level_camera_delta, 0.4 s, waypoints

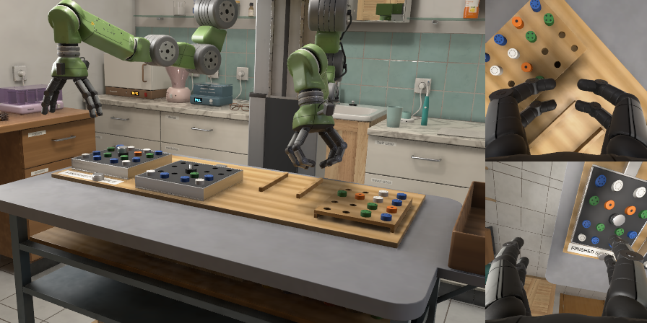R -473 219 1420, 0 100 0, 97 0 -23, 126, tips 18 -74 147, 18 74 147, -18 74 147, -18 -74 147. L 183 295 1137, 11 93 -36, -95 -1 -30, 28, tips 18 23 131, 18 -22 130, -18 -22 131, -18 22 131. Base. Camera 390, 1 24 97, 100 -3 0

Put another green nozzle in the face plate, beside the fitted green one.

R500500500500500500500 L565525485499501499499t500501501i500501500m500500500r500500500 B500500500
